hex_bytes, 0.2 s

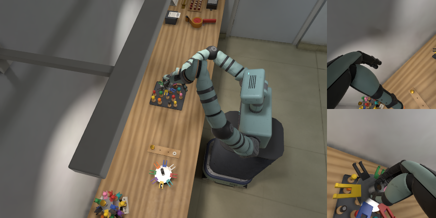R -46 1216 884, -6 100 -5, -69 0 72, 16, tips 13 23 104, 18 52 106, 4 50 105. L 11 858 603, 0 100 0, 97 0 -24, 81, tips 13 10 103, 18 -89 104, 3 -90 105. Base. Camera 1498, -5 87 49, 100 6 0

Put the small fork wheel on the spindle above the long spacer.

7FB7FE7FD800800800FDE8008008008008008008008008008048067FE8008008000008008008008008008008008008007A0A79982
